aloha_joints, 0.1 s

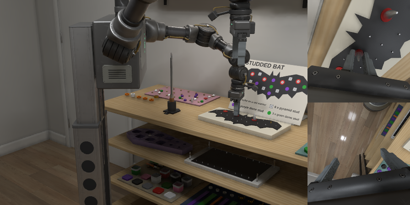R joints -27 142 34 98 -77 44 131, 477 -416 450, 0 0 -100, 0 100 0, 110. L joints 85 24 -111 75 -67 1 -60, 583 241 46, 0 0 -100, -37 -93 0, 22. Torso joints 780. Base. Camera 286 -1647 679, -6 95 -29, 100 6 -2
[1.483, 0.419, -1.936, 1.311, -1.164, 0.022, -1.039, 0.20, -0.467, 2.481, 0.593, 1.704, -1.348, 0.761, 2.280, 1.00, 0.780, 0.000, 0.000, 0.000]

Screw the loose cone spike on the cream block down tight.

[1.440, 0.430, -1.841, 1.291, -1.227, -0.026, -0.625, 0.20, -0.468, 2.481, 0.593, 1.704, -1.348, 0.761, 2.280, 1.00, 0.780, 0.000, 0.000, 0.000]
